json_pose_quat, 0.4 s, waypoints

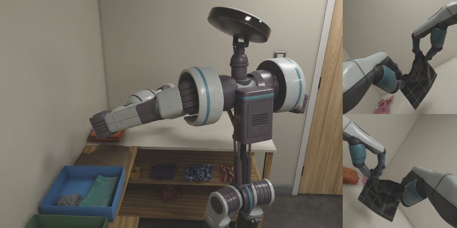R 739 -90 1087, 54 22 -81, 75 31 58, 0, tips 27 54 151, 30 74 156, 6 68 155. L 735 45 1081, 53 -21 -82, -76 30 -57, 0, tips 25 -50 152, 31 -70 154, 7 -64 150. Base. Camera -1054 692 1815, 86 -31 -41, -34 -94 0
{"right": {"position": [0.739, -0.090, 1.087], "rotation": [0.172, 0.531, 0.790, 0.254], "gripper": 0.000, "thumb": [0.027, 0.054, 0.151], "index": [0.030, 0.074, 0.156], "middle": [0.006, 0.068, 0.155]}, "left": {"position": [0.735, 0.045, 1.081], "rotation": [0.167, -0.537, 0.789, -0.248], "gripper": 0.000, "thumb": [0.025, -0.050, 0.152], "index": [0.031, -0.070, 0.154], "middle": [0.007, -0.064, 0.150]}, "base": [0.000, 0.000, 0.000]}

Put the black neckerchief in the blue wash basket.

{"right": {"position": [0.739, -0.089, 1.087], "thumb": [0.028, 0.063, 0.147], "index": [0.030, 0.068, 0.154], "middle": [0.006, 0.068, 0.154]}, "left": {"rotation": [0.168, -0.534, 0.790, -0.249], "gripper": 0.001, "thumb": [0.028, -0.064, 0.147], "index": [0.030, -0.062, 0.151], "middle": [0.007, -0.062, 0.150]}, "base": [0.012, 0.007, 0.228]}
